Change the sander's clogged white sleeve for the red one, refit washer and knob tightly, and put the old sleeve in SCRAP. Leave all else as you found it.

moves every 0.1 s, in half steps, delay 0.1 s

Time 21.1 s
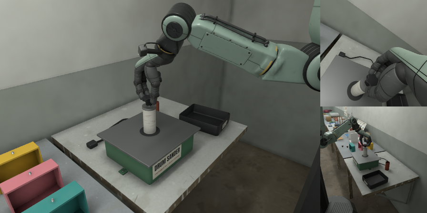C526 R493567410500600500440500580033t520529649i531580650m508581650r487550570e594532369

R499498501499444501500t502525493
R499498501499446501500t501524493i498489497r500502499
R499496501500444500500m500490496
R499496501500444500500
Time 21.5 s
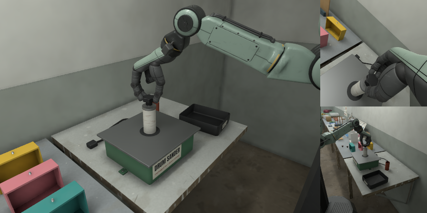C526 R493567410500600500412500547033t520529649i531580650m508581650r487552568e598531366

R499496501499444501500t501525493m499489496
R499496501499444501500t501526493
R499496501500442500500t501527493i498488497m500488496
R496496501500436500500
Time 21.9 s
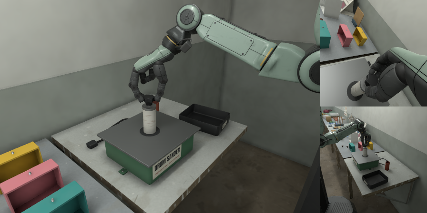C526 R493567410500600500400500505033t520529649i531580650m507581650r487552568e593532366

R496496501499432499500
R497496500499426499500
R497496500499416499500t501526493i499489497m499490496
R497496500499410499500
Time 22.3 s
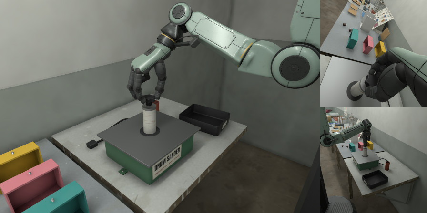C526 R493567410500600501412500453033t519528649i531580650m508581650r487552568e583532374

R497494500499408499500t501524493i499490497
R497494500499428499500
R497498500499466499500t501524494
Rt501525493i498489497m500489496
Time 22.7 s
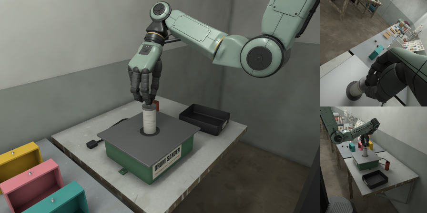C526 R493567410499600500452500412033t519529649i531580650m508581650r487552568e568529386

Rt501527493i498488497m500488496
R499498499499500499500
R497492500
R496482499
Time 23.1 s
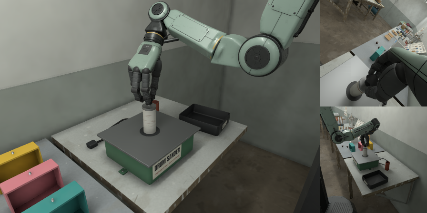C526 R493566410499600500454500411033t519529649i531580650m508581650r487552568e567529386

R486480497500504497500
R472492495500508497500t502525494i498489497m500488496
R452510492500512500500
R433524491500518500500t502523494m500489496
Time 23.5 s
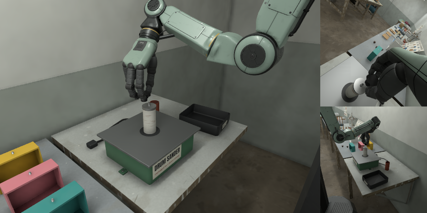C526 R488564409500600500450500413033t518529649i531580650m508581650r487552568e565528388

R423540490500522500500i498490497
R423554490500522500500t502522494m500490496
R433566491500522503500t502521494
R448574494500524503500
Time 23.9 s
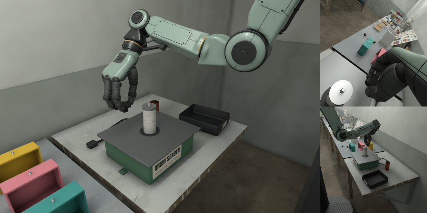C526 R471574407501600500437500422033t518529649i531580650m508582650r487552568e559526389

R466574495501522501500t503523494m499489496
R483562497501516501500t503526493i498488497m499488496
R494548500500510503500t503527492m499487495
R500538500i498487496
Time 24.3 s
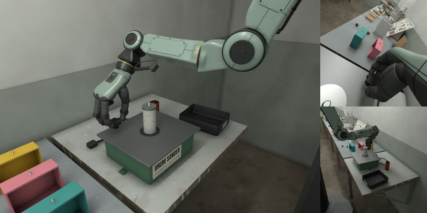C526 R464589407501600500427500432033t519529649i531580650m508581650r487552568e557526388

R501524499
R501510499
hold
Rt503528492
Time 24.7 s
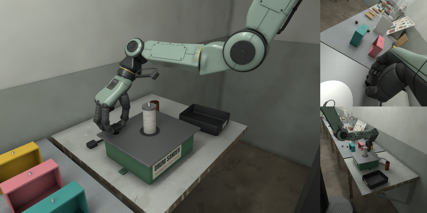C526 R464593407500600500426500433032t519529648i531580650m507581650r487552568e557526388

Rm500487495
Rt501514497i499493498m500493498
Rt500500499i500499500m500499500
Rt500499500i500501500m500501500
hold
Rt500501500i500501500m500501500
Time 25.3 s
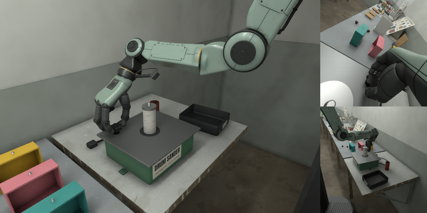C526 R464593407500600500426500433036t518527648i531581650m507582650r487552568e557526388

Rt501500500i500501500m500501500
Rt500496500i500505500m500505500r500500501
Rt501496500i499506500m500506500r500498505
Rt500498500m501504500r500499506
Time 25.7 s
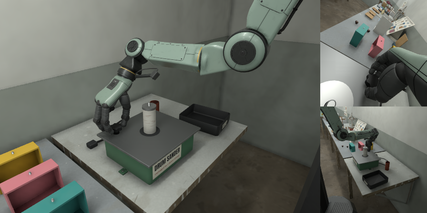C526 R464593407500600500426500433039t519526649i531584650m507585650r487552568e557526388

Ri500501500m501501500r500499506
R500486500t500498500i500503500m500502500r500499506
R500464500t500497500i500503500m500503500r500498505
R510442501i500503500r500498504
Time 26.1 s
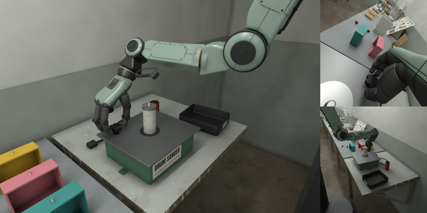C526 R464592407500600500426500433046t519523649i531588650m508589650r487550576e557526388

R526424502t500496500i500504500m500504500
R547422506
R569434509
R585452510
